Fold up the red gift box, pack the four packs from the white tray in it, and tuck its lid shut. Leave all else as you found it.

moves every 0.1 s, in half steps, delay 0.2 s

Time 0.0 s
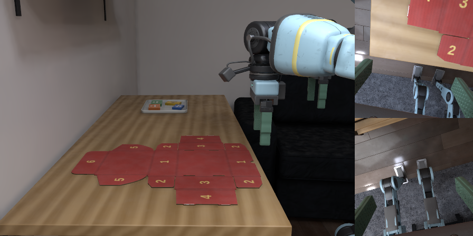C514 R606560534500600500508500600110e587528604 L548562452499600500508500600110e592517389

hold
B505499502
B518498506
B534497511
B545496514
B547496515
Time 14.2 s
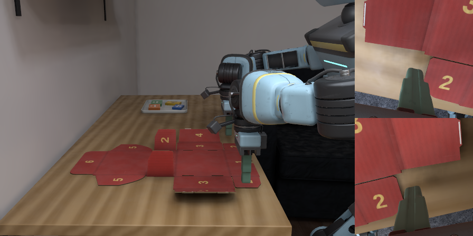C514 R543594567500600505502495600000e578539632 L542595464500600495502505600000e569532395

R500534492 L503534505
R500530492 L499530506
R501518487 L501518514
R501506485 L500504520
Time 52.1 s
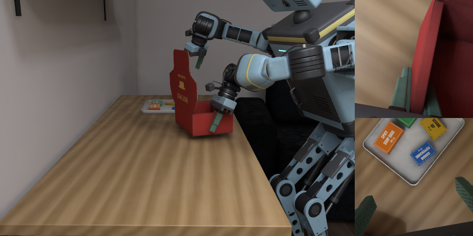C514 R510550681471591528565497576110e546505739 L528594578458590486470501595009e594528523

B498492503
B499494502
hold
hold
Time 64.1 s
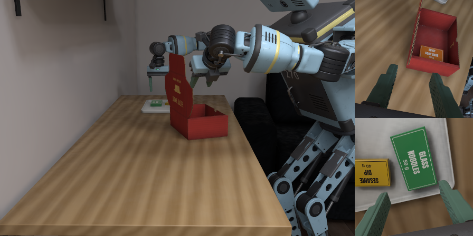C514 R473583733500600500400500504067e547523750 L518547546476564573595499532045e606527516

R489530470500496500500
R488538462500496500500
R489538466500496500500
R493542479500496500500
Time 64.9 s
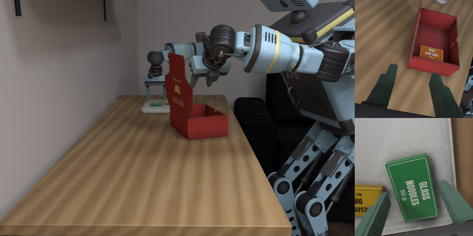C514 R470596725500600500400500501067e543528744 L518547547476564573595499532045e606527516

R500504500
hold
hold
R500500500500500500497
hold
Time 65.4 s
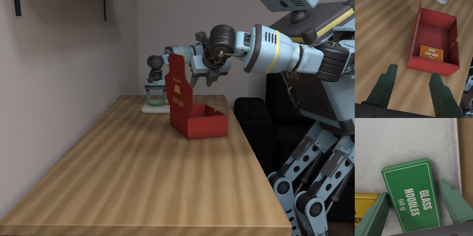C514 R470599725500600500400500501067e543530743 L518547547476564573595499532045e606527516

R500500500500500500497
hold
R500500500500500500497
hold
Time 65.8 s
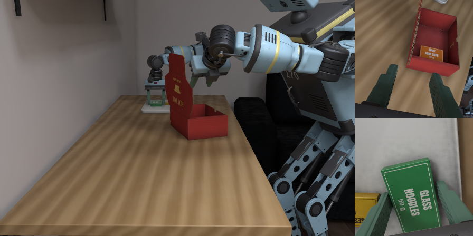C514 R470600725500600500400500501061e543530743 L518547546476564573595499532045e606527516

R500500500500500500497
hold
R500500500500500500497
hold
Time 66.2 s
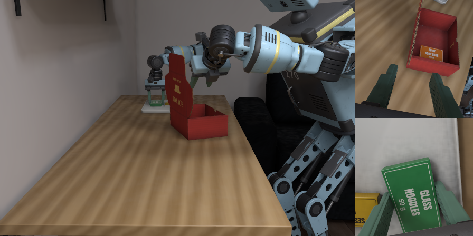C514 R470600725500600500400500501056e543530743 L518547546476564573595499532045e606527516

R500476500
R500434500e502468508
R511412477500512500500e507454513
R532420438500534500500
R547444404500550500500
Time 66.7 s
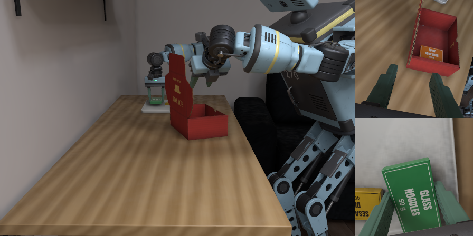C514 R470593725500600500400500501055e543527744 L518547547476564573595499532045e606527516

R556464388500560500500
R560478381500564500500e490484484
R562482378500564500500e486482474
R562480378500564500500e482482465
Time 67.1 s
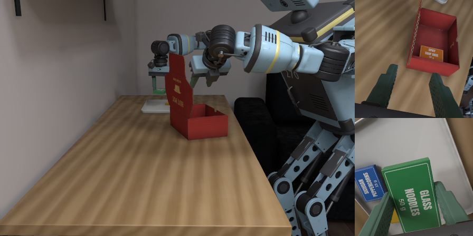C514 R479580707500600500406500533055e544521746 L518547546476564573595499532045e606526516

R562480378500566500500e478484454
R560480379498564500500e477488448
R559484377498560500500e474488434
R556486378500552500500e473488422
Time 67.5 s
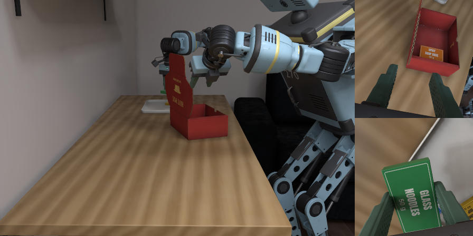C514 R492576680500600501432500573055e540517738 L518547547476564573595499532045e606526516

R550488373500540500500e474488409
R546498371498526500500e479490404
R542500370498514500500
R538508371
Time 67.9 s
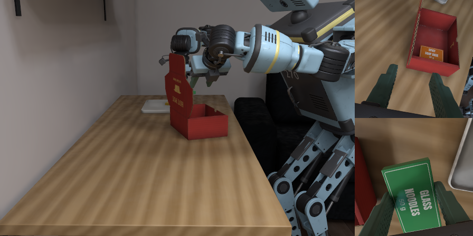C514 R505573650500600501465500594055e534514717 L518547547476564573595499532045e606526516

R536520374
R528538400e502516405
R514568444
R504588481
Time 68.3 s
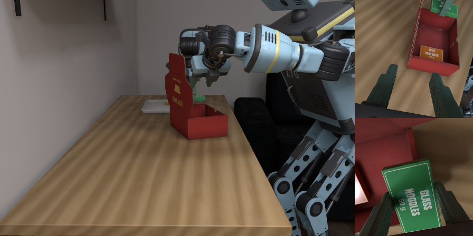C514 R512575625501600500469500595055e532515698 L518547546476564573595499532045e606526516

R502590498
R500576502
R500556502
R500532500
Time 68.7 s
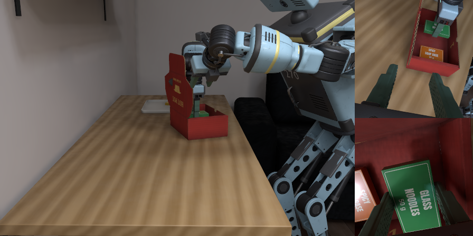C514 R514591618500600500469500595055e533524690 L518547547476564573595499532045e606526516

hold
hold
hold
R500500500
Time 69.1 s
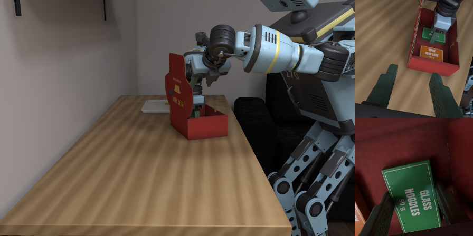C514 R514600618500600500469500595055e533529689 L518547546476564573595499532045e606526516

R500500500500500500513
hold
hold
hold
R500494500
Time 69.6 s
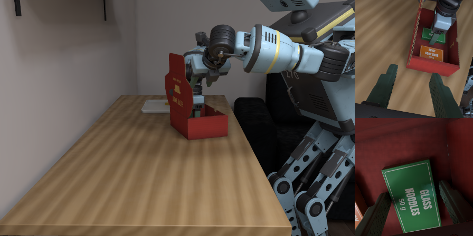C514 R514600618500600500469500595068e533529690 L518547546476564573595499532045e606526516

R500470500e498478502
R498438500e499460504
R498408502e499448506
R496394509e500448518
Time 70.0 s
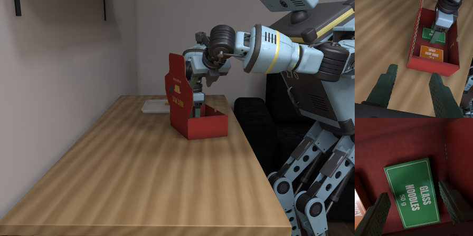C514 R514595618500600500469500595068e533527690 L518547546476564573595499532045e606527516

R489414543e498456546
R481440582e497468580
R473468610e501480600
R471488621e505494607 Le502502502
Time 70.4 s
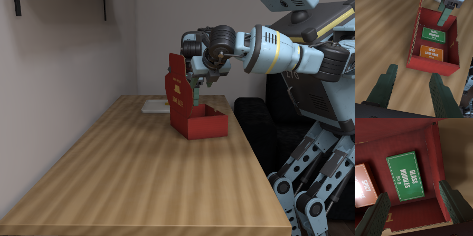C514 R512576624500600500469500595068e533516695 L518547546476564573595499532045e606527516

R471496623500502500500e513498608
R476510626502506498500e518510604
R475502624500512500500e526506601
R482512627502520500500e534508599
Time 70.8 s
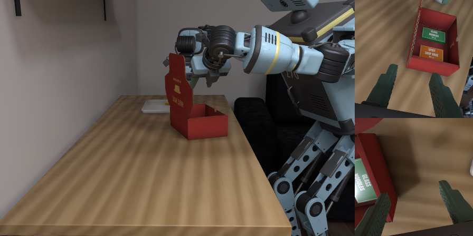C514 R506573650500600500470500595068e534514718 L518547547476564573595499532045e606527516

R486516626502524500500e539512594
R488518623500528500500e544510589
R488524625500530500500
R488520625500530500500
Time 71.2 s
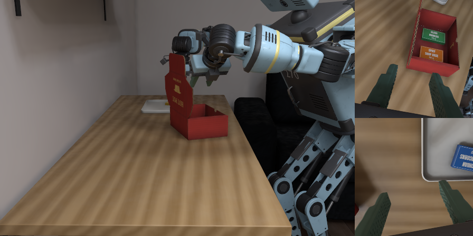C514 R503576677500600500485500599068e541516740 L518547547476564573595499532045e606527516

R488522625502530500500
R488520625502528500500
R488520625500528500500
R488518617500528500500e547504547
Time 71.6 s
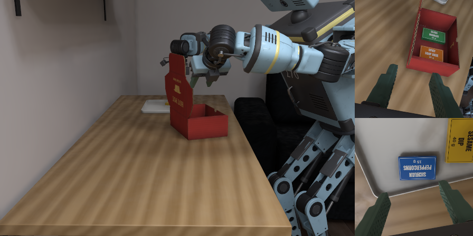C514 R500580704500600500507500600068e552519757 L518547547476564573595499532045e606527516

R493512573502518500500e528498525
R497504523e507504505
Re500504500
R500500498500500500500
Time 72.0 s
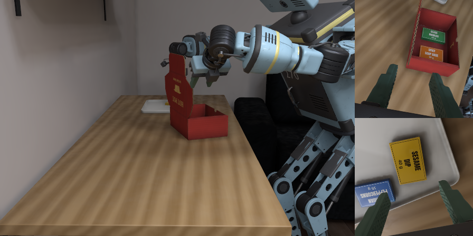C514 R499584724500600500523500597068e561521766 L518547547476564573595499532045e606527516

R498502500500500500493
R482520502500502500500
R466542503500504500500
R466554505500504500500
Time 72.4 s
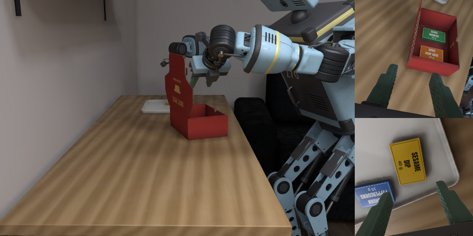C514 R498584724500600500523500597061e561522766 L518547547476564573595499532045e606527516

R475558505500504500500
R486552503e487506486
R496540501e492504491
R500520498
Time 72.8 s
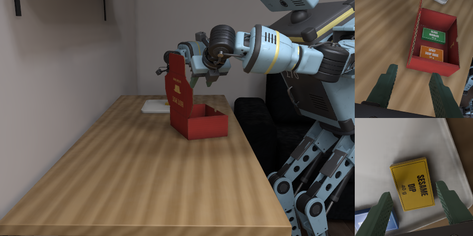C514 R492596725501600500526500596061e557525762 L518547547476564573595499532045e606527516

hold
hold
R500500500500500500497
hold
hold
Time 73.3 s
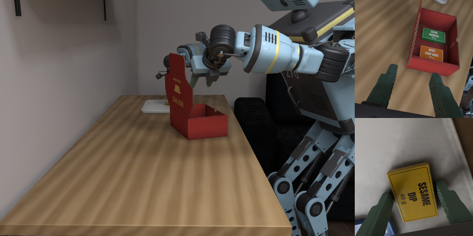C514 R492600725500600500526500596061e556525761 L518547546476564573595499532045e606527516

R500500500500500500497
hold
R500500500500500500497
hold
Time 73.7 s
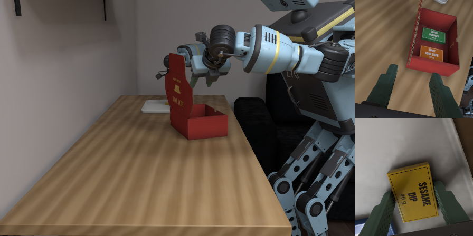C514 R492600725500600500526500596055e556525761 L518547546476564573595499532045e606527516

R500500500500500500497
hold
R500500502500500500497
hold
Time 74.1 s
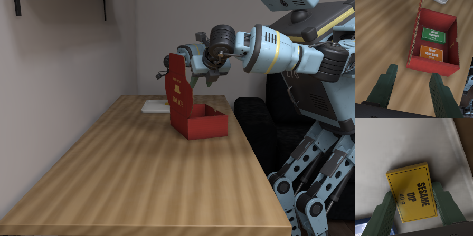C514 R492600725500600500526500596049e556525761 L518547547476564573595499532045e606527516

R500500500
R500494498
R500456498
R500418492500498502500
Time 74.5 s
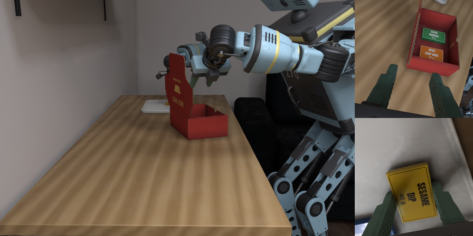C514 R492599725501600500526500596049e556525761 L518547547476564573595499532045e606527516

R507412456500490502500
R514430415500480500500
R520454385500472498500e465478462
R524470374500468498500e456478448
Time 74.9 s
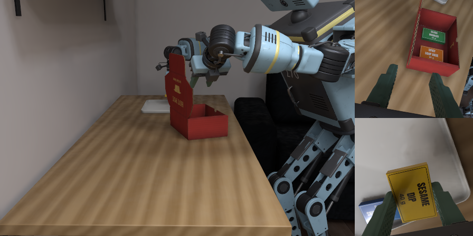C514 R492586721499600500523500597049e556522762 L518547547476564573595499532045e606527516

R525478370500468500500e454484440
R525478368500468500500e452486430
R523480370500468500500e452484420
R523480370500470500500e455484414
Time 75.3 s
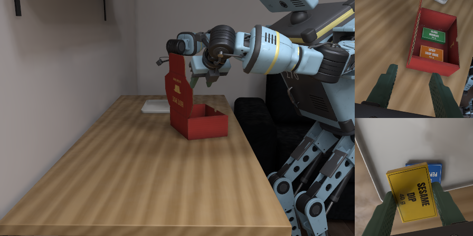C514 R497578695500600500501500600049e548518751 L518547546476564573595499532045e606527516

R525482370500472500500e460486410
R529486369500476498500e466492407
R531490369498482500500e471492402
R533496370498488500500e476492397
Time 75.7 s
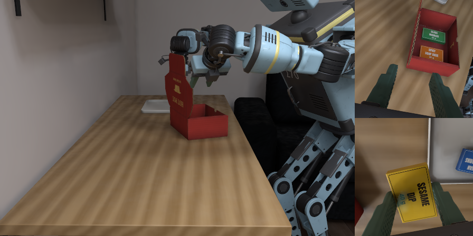C514 R502574667500600501478499598049e538515733 L518547547476564573595499532045e606527516

R536498372
R538500371
R538500371
R538506371e509502379
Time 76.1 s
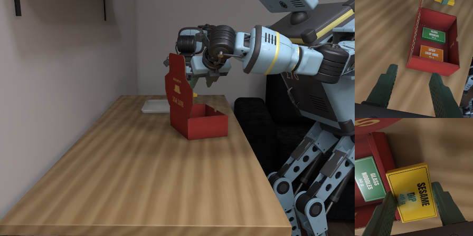C514 R509573639500600500469500595049e533513710 L518547547476564573595499532045e606528516

R538504371e519502379
R537508376e528510382
R530536402e528524400
R520562430
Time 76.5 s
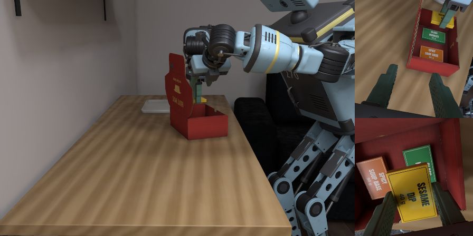C514 R518573607501600500469500595049e536515678 L518547546476564573595499532045e606527516

R509580467
R502582491
R498566500
R500542500
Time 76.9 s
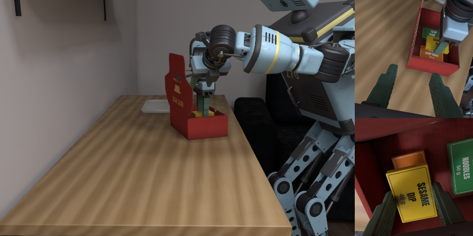C514 R522587594501600500469500595049e540524667 L518547546476564573595499532045e606527516

R500520500
hold
hold
hold
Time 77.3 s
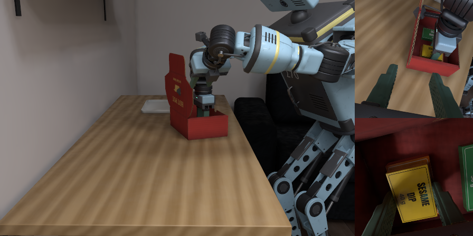C514 R521595594501600500469500595049e540528667 L518547546476564573595499532045e606527516

R500500500500500500513
hold
hold
hold
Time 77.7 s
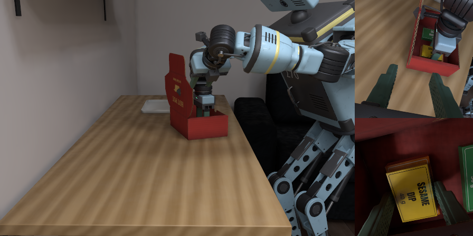C514 R521595594500600500469500595061e540528667 L518547546476564573595499532045e606527516

R500496500
R500470500
R498438502e496462509
R496412509e495444513
R493402524
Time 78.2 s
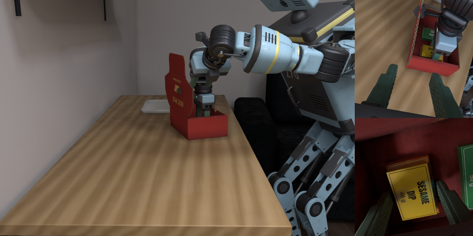C514 R521593594501600500469500595062e540526667 L518547546476564573595499532045e606527516

R483428563
R471468602
R465490622e472484618
R465496624e482484614
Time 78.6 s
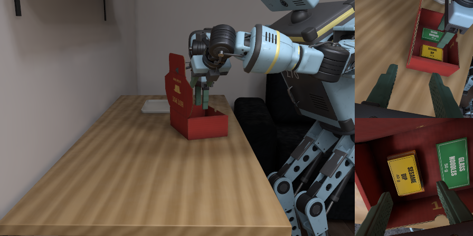C514 R520574601500600500469500595062e537516675 L518547546476564573595499532045e606527516

R467498624
R467498622
R467500622
R469500621502504500500
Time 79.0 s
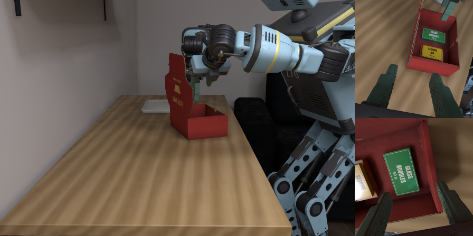C514 R513573627500600499469501595062e533513701 L518546546476564573595500532045e606526516

R474506624502512500500e520502602
R477512623500520500500e528500600
R482518625500528500500
R486520624500536500500
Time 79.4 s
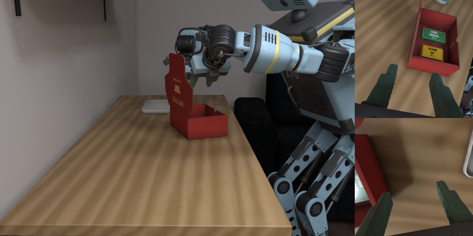C514 R506573654500600500473500596062e535514724 L518547546476564573595499532045e606527516

R492530624502540498500
R492528623502542500500
R491528621502544500500e551510575
R493528612500540500500
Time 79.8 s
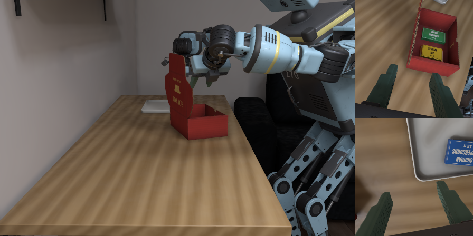C514 R503578681500600499498501600062e544518745 L518547547476564573595499532045e606527516

R495518571500526500500
R499506525
R498498500
hold
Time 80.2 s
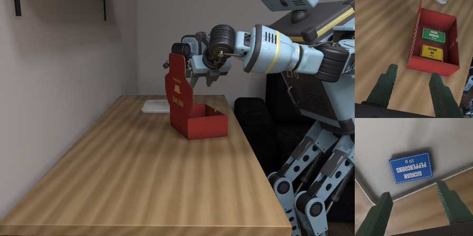C514 R502584703500600499525500597062e554520759 L518547547476564573595499532045e606527516

R498504498500500500518
R489524498
R481546498
R481556498
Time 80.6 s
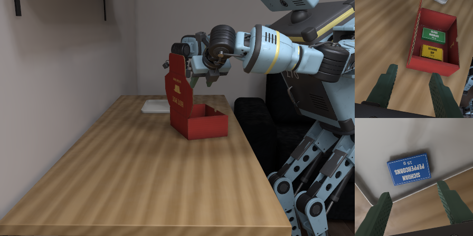C514 R502584703500600500525500597070e553520759 L518547546476564573595499532045e606527516

R487556499500498502500
R494548499
R498536500
R500520500
